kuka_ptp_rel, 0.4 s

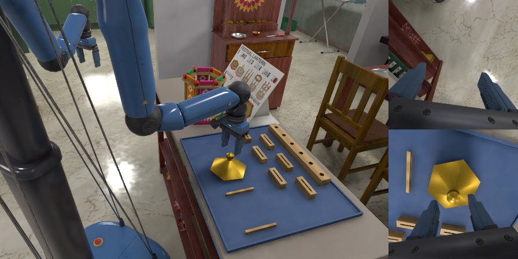R joints 32 -3 101 0 -98 -12, 365 -395 924, 0 0 -100, 34 94 0, 52. L joints 27 17 96 0 -114 -27, 482 418 1041, 0 0 -100, 0 100 0, 94. Torso joints 842. Base. Camera -376 -631 1535, 72 38 -57, 49 -87 3

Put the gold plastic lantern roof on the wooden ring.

R: PTP_REL {A1 -0.01, A2 -0.01, A3 -1.48, A4 0.00, A5 1.49, A6 0.02}
